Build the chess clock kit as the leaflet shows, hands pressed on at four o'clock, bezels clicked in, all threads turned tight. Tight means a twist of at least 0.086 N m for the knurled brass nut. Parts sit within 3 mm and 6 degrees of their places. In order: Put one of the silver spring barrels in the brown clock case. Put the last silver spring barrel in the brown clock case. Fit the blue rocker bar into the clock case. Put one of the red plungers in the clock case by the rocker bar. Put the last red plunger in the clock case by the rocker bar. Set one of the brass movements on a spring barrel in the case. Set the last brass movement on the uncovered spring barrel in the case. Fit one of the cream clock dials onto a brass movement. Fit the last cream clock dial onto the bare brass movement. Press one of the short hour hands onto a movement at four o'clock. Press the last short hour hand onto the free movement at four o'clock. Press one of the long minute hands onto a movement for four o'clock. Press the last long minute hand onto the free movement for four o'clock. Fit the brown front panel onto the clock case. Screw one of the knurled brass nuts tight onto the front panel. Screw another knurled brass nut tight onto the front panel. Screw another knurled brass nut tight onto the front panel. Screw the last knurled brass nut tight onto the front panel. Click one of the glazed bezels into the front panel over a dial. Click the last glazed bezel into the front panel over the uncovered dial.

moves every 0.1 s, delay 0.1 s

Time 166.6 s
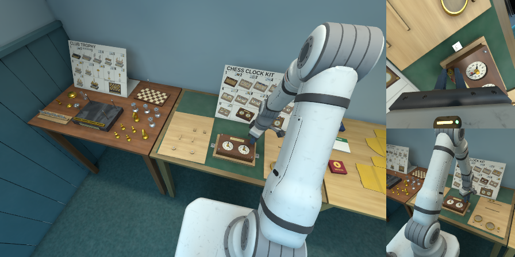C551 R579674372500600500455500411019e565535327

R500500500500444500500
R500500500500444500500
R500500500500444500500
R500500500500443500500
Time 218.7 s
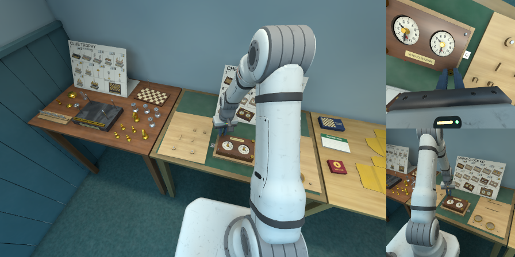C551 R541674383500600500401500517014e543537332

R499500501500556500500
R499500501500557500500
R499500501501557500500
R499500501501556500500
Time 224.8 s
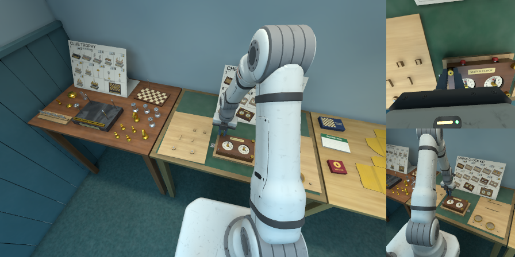C551 R541673383500600500588499453014e542537332

R499501500501557500500
R499501500501557500500
R499501500500557500500
R499501500500557501500
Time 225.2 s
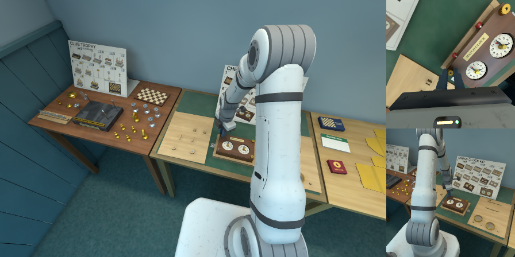C551 R541673383501600500514500401014e542537332

R499501500500557500500
R499501500500557500500
R499501500500557500500
R499501500501557500500
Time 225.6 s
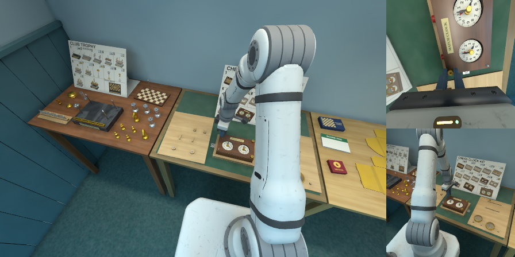C551 R541673383501600499444500417014e542537332

R499501500501557500500
R499501500500557501500
R499501500500558501500
R499501501500558500500
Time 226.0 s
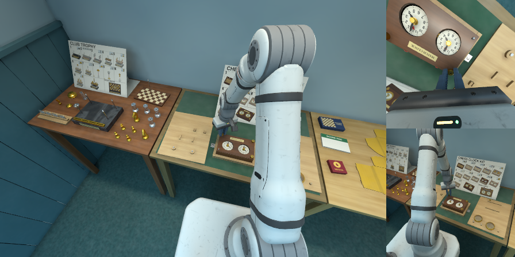C551 R541674383500600499400500497014e542537332

R499501501500557500500
R499501501501557500500
R499501501501557500500
R499501501501557500500
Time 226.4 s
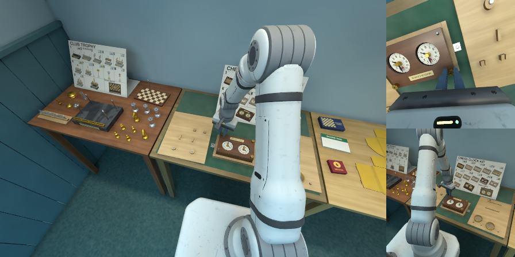C551 R540674383500600500431501573014e542537332

R499501500500557500500
R499501500501557500500
R500501500501557500500
R500501500500557501500
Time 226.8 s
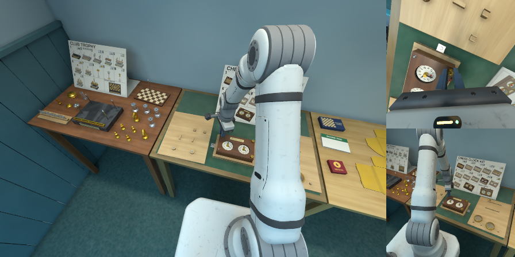C551 R541674383500600500508500600014e542537332

R500501500500557501500
R500501500500558500500
R500501500500557499500
R500501500500557500500
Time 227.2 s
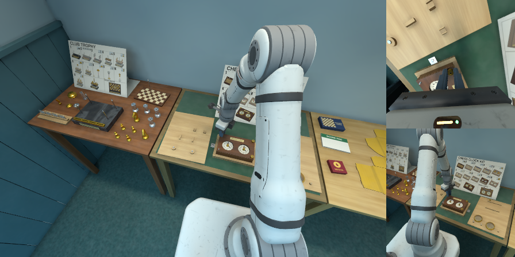C551 R541674383500600500580500560014e543537332

R500501500501553500500
R499501500500534500500
R499501500500513500500
hold
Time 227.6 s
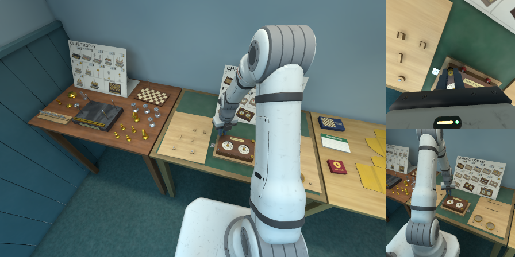C551 R540674383500600500597500524014e542537332

hold
R499501500500500500510
R499501500500500500505
hold
hold
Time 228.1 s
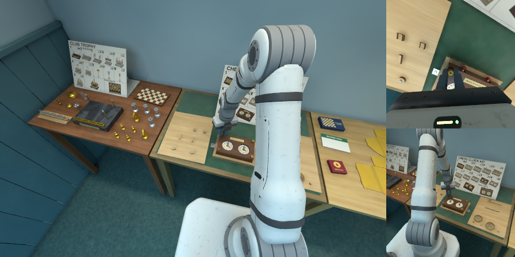C551 R540674383500600500597500523019e542537332

R500500500500496500500
R501499500500477500500
R500498500500456500500
R500499500500446500500
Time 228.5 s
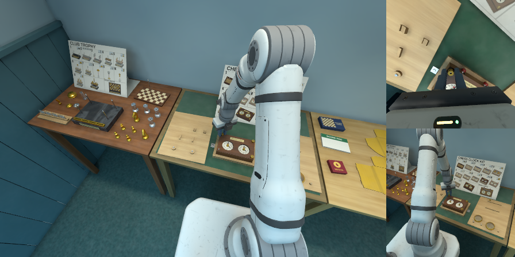C551 R540674383500600500584500554019e542537332

R500500500500443500500
R500500500500443500500
R500499500500444500500
R500499500500444500500
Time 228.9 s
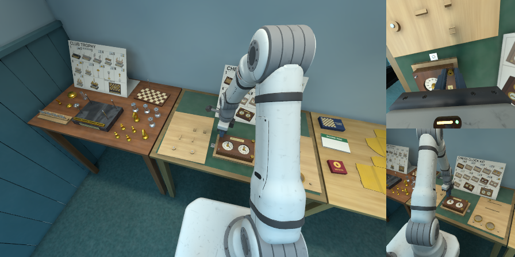C551 R540673383500600500505500600019e542537332

R500500500499443500500
R500500500499443500500
R500500500500444500500
R500500499500444500500
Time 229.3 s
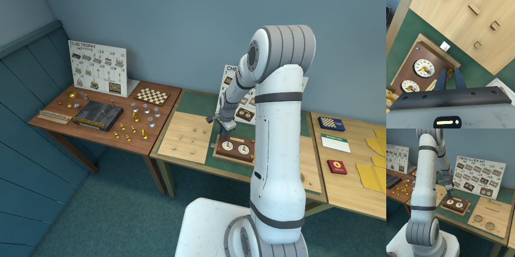C551 R540674383500600500429500570019e542537332

R500500499500444500500
R500500500499443500500
R500500500499443500500
R500500500500444500500
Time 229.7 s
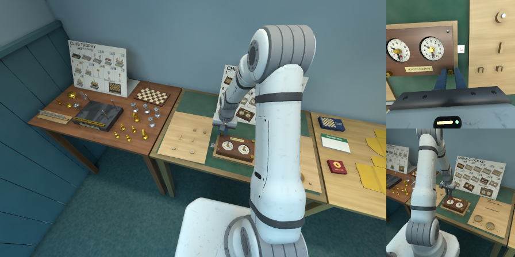C551 R540674383500600499400500504019e542537332

R500499500500444500500
R500499500500443500500
R500500500500443500500
R500500500500444500500
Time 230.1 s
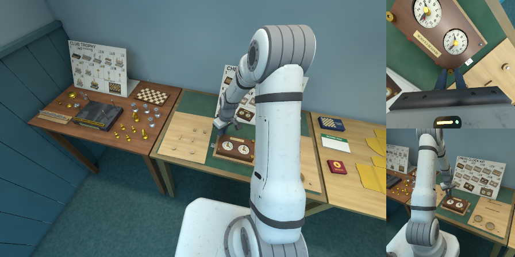C551 R540674383500600500431500428019e542537332

R500500499500444500500
R500500500500444500500
R500500500500443500500
R500500500500443500500
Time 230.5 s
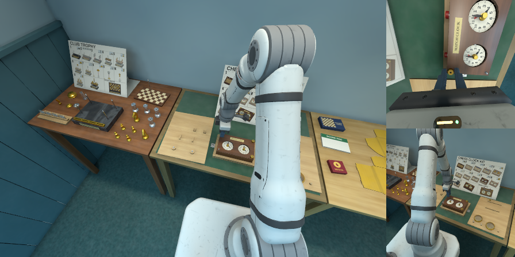C551 R540674383500600500518500402019e542537332

R500500500500444500500
R500499500500444500500
R500500500500443500500
R500500500500443500500
